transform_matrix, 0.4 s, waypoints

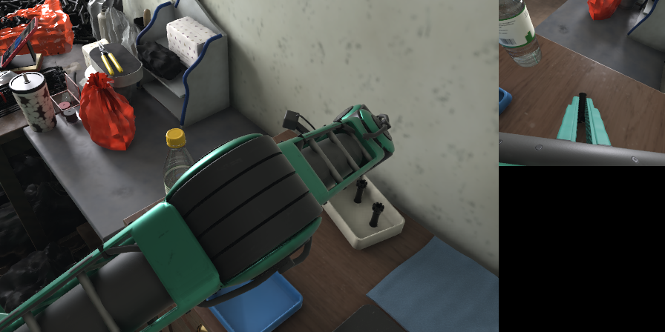R 602 508 17, -55 25 -80, 41 91 0, 13. Camera 636 -154 720, -7 71 -70, 99 10 0
matrix: -0.727 0.410 -0.551 0.602 0.325 0.912 0.250 0.508 0.605 0.002 -0.796 0.017; gripper: 0.013

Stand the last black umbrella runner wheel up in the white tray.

matrix: -0.728 0.411 -0.549 0.612 0.326 0.912 0.249 0.504 0.603 0.002 -0.798 0.042; gripper: 0.000
